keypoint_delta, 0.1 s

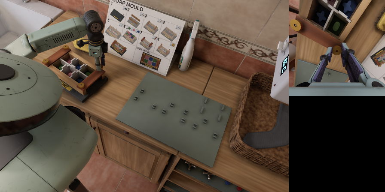R -164 792 719, 0 100 0, 8 0 100, 25. Base. Camera 911, 6 82 57, 100 -7 0

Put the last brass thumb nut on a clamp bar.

R500502500502500525498500475 B500500500
